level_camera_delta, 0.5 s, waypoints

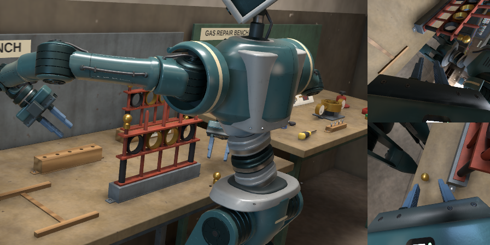R 193 613 1668, -13 82 -56, -97 0 23, 48. L -283 462 1340, 78 62 8, 62 -78 9, 26. Base. Camera 700, 3 29 96, 99 -12 0

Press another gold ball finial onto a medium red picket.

R509512489500499500500 L500500500500500500500 B500500500
